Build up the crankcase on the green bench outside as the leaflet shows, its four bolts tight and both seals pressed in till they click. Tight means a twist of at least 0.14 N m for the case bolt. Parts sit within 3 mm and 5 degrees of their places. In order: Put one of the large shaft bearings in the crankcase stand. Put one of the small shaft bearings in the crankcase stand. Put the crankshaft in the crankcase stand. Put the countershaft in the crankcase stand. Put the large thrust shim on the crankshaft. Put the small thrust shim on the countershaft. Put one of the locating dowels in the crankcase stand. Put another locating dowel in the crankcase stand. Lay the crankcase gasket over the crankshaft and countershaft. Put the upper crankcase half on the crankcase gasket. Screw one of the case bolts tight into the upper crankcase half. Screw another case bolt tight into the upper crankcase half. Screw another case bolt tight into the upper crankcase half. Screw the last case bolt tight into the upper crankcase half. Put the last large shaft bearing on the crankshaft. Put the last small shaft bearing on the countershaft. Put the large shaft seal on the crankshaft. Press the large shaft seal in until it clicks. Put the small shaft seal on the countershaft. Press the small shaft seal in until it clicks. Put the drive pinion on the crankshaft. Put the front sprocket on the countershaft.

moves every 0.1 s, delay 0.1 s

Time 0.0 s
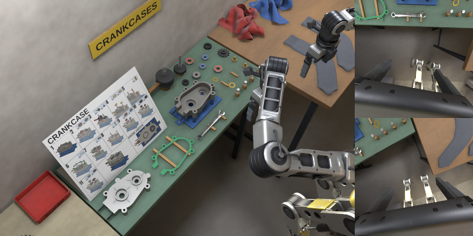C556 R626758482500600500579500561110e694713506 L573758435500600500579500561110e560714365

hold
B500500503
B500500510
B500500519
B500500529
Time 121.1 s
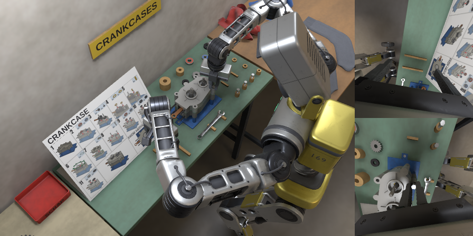C556 R536790486500600500591500460012e589727534 L487774411500600500424500565110e504718341

hold
hold
hold
R500501501500496500500e500497499
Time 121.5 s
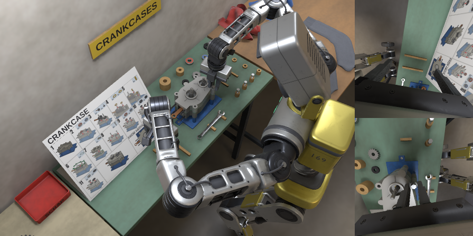C556 R536790486500600500587500451020e589727534 L487774411500600500424500565110e504718341

R500501500500477500500e500499500
R500500500500457500500
R500500500500449500500
R500500500500447500500e499504500
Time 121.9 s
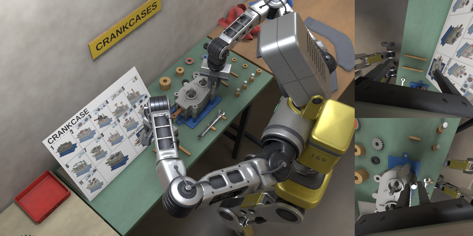C556 R536790486500600500598500482020e589727534 L487774411500600500424500565110e504718341

R500500500500447500500
R500500500500447500500
R500500500500447500500e500502500
R500500500500447500500
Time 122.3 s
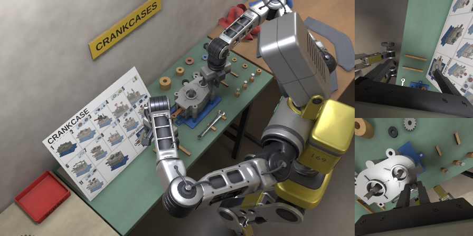C556 R536790486500600500581500558020e589729535 L487774411500600500424500565110e504718341

R500500500500446500500
R500500500500446500500e499503500
R500500500500447500500
R500500500500447500500
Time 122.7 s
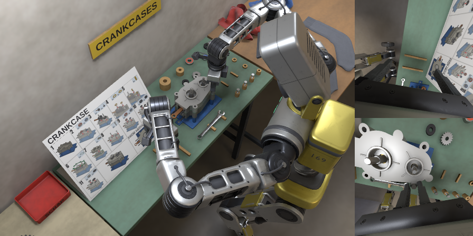C556 R536790486500600500514500599020e589730535 L487774411500600500424500565110e504718341

R500500500500447500500e500501500
R500500500500447500500
R500500500500447500500
R500500500500446500500
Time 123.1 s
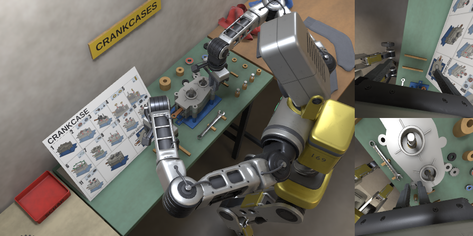C556 R536790486500600500439500579020e589731535 L487774411500600500424500565110e504718341

R500500501500446500500e500501500
R500500500500447500500
R500500500500447500500
R500500500500447500500e501501501
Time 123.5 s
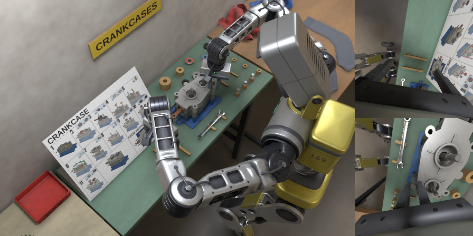C556 R536790486500600500401500510020e589733535 L487774411500600500424500565110e504718341

R500500500500447500500
R500500500500447500500
R500500500500446500500
R500500500500446501500e500501500
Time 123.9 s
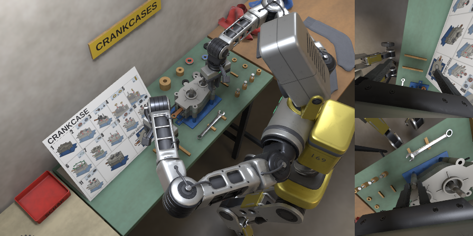C556 R536790486501600500424500436020e589734535 L487774411500600500424500565110e504718341

R500500500500447500500
R500501500500451500500
R500501500500469500500
R500500500500489500500
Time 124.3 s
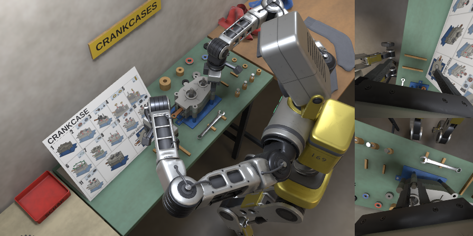C556 R536790486500600500492500400020e589735535 L487774411500600500424500565110e504718341

R500499500
R500499500500500500487
hold
R500500500
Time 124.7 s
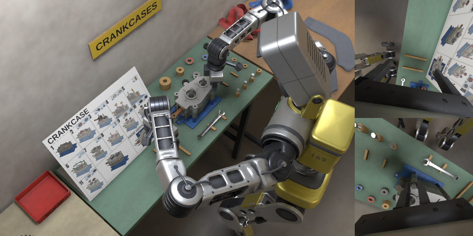C556 R536790486500600500502500400012e589735535 L487774411500600500424500565110e504718341

hold
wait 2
R500500500500523500500e502496501
R500500500500545500500
R500500500500552500500
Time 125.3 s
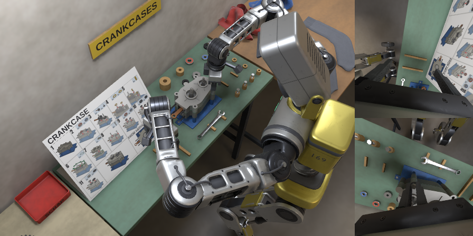C556 R536790486500600500478500402012e589735535 L487774411500600500424500565110e504718341

R500500500500553500500
R500500500500554500500e499496499
R500500500500553500500
R500500500500553500500
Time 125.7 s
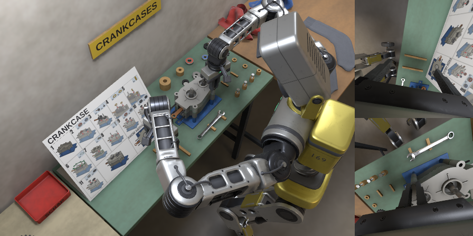C556 R536790486500600500415500448012e589734535 L487774411500600500424500565110e504718341

R500500500500553500500e501496500
R500500500500553500500
R500500500500553500500
R500500500500554500500
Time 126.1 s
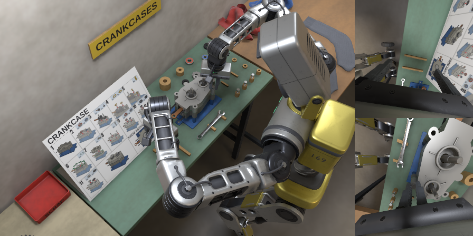C556 R536790486500600500403500525012e589732535 L487774411500600500424500565110e504718341

R500500500500554500500e499497499
R500500500500553500500
R500500500500553500500e500495499
R500500500500553500500
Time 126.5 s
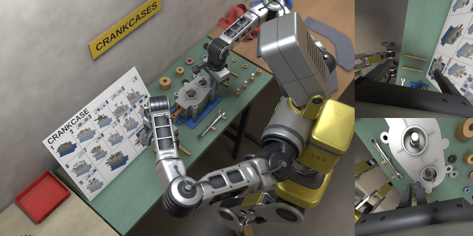C556 R536790486500600500451500587012e589732535 L487774411500600500424500565110e504718341

R500500500500553500500
R500499500500554500500
R500499500500554500500e500494499
R500499500500553500500
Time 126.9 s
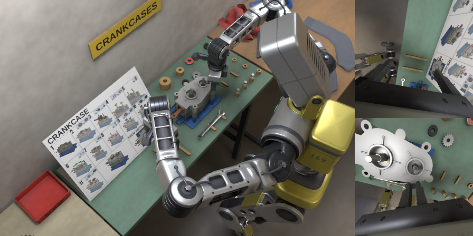C556 R536790486500600500529500596012e589731535 L487774411500600500424500565110e504718341

R500499500500553500500
R500499500500553500500
R500499500500553500500e500494499
R500499500500554500500
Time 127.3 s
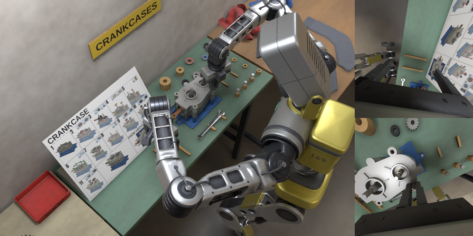C556 R536790486500600500589500546012e589729535 L487774411500600500424500565110e504718341

R500499500500554500500
R500499500500553500500
R500499500500549500510e500495499
R500499500500531500508
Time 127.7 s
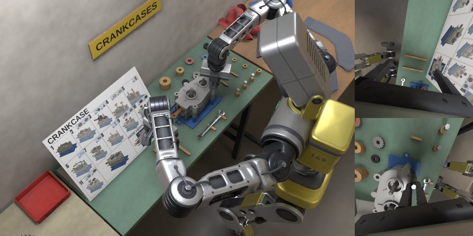C556 R536790486500600500595500468012e589728534 L487774411500600500424500565110e504718341

R500499500500511500500
hold
R500500500500496500500
R500500500500477500500
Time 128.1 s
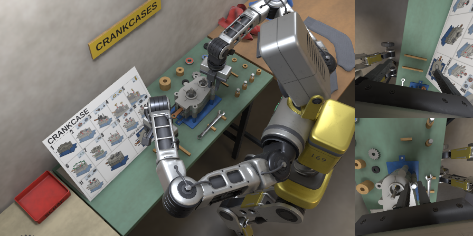C556 R536790486500600500588500452020e589726534 L487774411500600500424500565110e504718341

R500501500500458500500
R500501500500449500500e500501500
R500500500500447500500
R500499500500446500500
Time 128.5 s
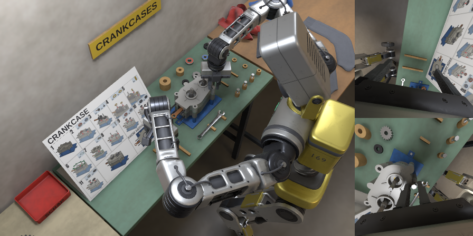C556 R536790486500600500599500512020e589727534 L487774411500600500424500565110e504718341

R500500501500447500500
R500501501500447500500
R500500500500447500500e500500500
R500500499500447500500
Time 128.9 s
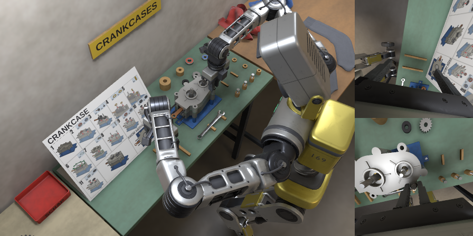C556 R536790486500600500560500580020e590730535 L487774411500600500424500565110e504718341

R500500499500446500500
R500500500500446500500
R500500501500447500500
R500500500501447500500e500499500
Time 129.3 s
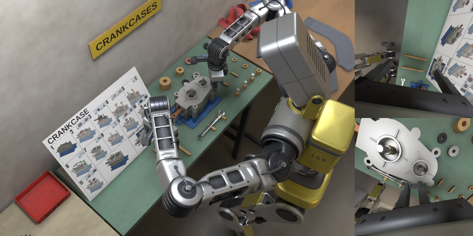C556 R536790486500600499484501599020e589731535 L487774411500600500424500565110e504718341

R500500500501447500500
R500500500500447500500
R500500500500447500500
R500500500500446500500e499503500
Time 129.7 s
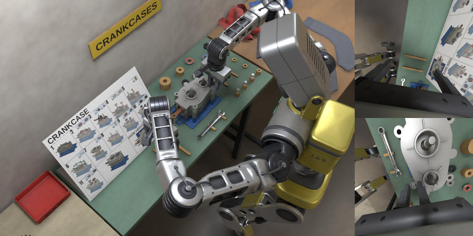C556 R536790486500600500418500557020e589732535 L487774411500600500424500565110e504719341

R500500500500446500500
R500500500500447500500
R501501500500447500500e499500499
R500500500500447500500
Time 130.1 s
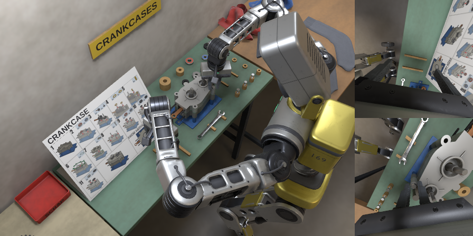C556 R536790486500600500402500480020e589734535 L487774411500600500424500565110e504718341

R500499500500447500500
R500500500500447500500
R500500500500446500500e500501500
R500500500500446500500
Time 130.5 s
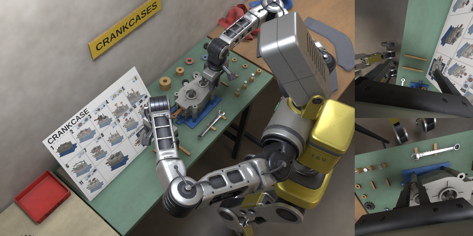C556 R536790486500600500446500416020e589734535 L487774411500600500424500565110e504718341

R500500500500451500500
R500500500500469500500
hold
R500500500
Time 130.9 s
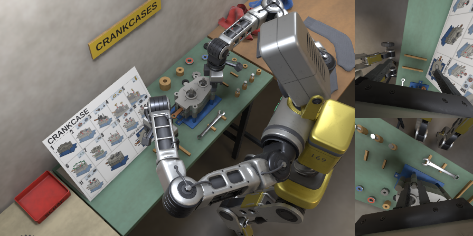C556 R536790486500600500501500400020e589735535 L487774411500600500424500565110e504718341

R500500500500500500487
hold
hold
hold
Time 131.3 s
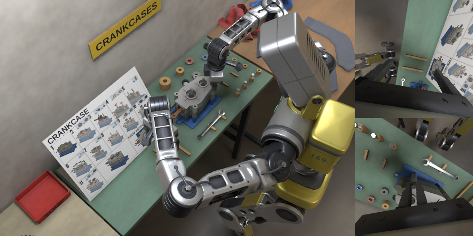C556 R536790486500600500502500400012e589735535 L487774411500600500424500565110e504718341

hold
hold
R500500500500523500500e502496501
R500500500500545500500
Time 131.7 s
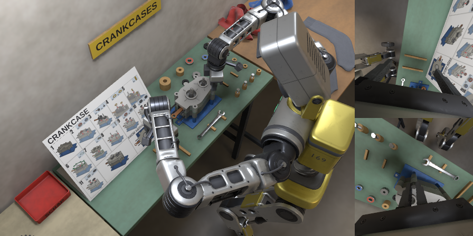C556 R536790486500600500497500400012e589735535 L487774411500600500424500565110e504718341

R500500500500553500500
R500500500500553500500
R500500500500553500500e500497500
R500500500500553500500
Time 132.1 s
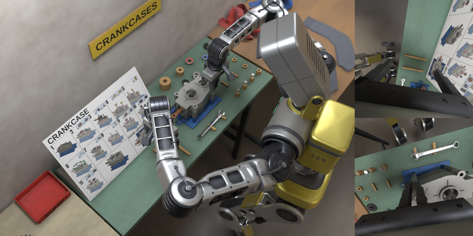C556 R536790486500600500427500432012e589734535 L487774411500600500424500565110e504719341

R500500500500553500500
R500500500500553500500e501495500
R500500500500554500500
R500500500500554500500
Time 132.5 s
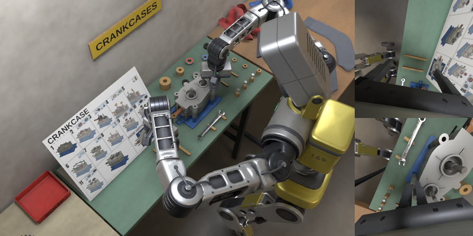C556 R536790486500600500400500505012e589733535 L487774411500600500424500565110e504718341

R500500500500553500500
R500500500500553500500e501496500
R500500500500553500500
R500500500500553500500
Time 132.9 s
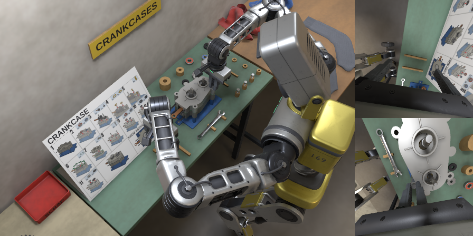C556 R536790486500600500435500576012e589732535 L487774411500600500424500565110e504718341

R500500500500553500500
R500500500500554500500e499496499
R500500500500554500500
R500500500500553500500
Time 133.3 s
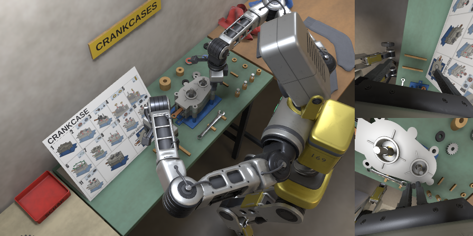C556 R536790486500600500510500600012e589731535 L487774411500600500424500565110e504718341

R500499500500553500500e500495499
R500499500500553500500
R500499500500553500500
R500499500500554500500e500495499
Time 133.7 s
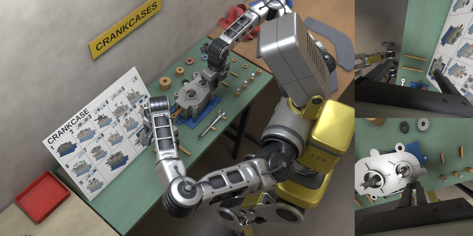C556 R536790486500600500578500563012e589729535 L487774411500600500424500565110e504718341

R500499500500554500500
R500499500500553500500
R500499500500553500500e501495500
R500499500500550500510
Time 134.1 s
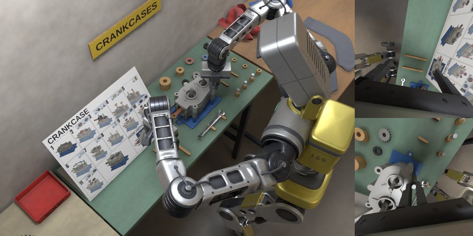C556 R536790486500600500599500487012e589728534 L487774411500600500424500565110e504718341

R500499500500531500508
R500499500500511500500
hold
R500500500500496500500
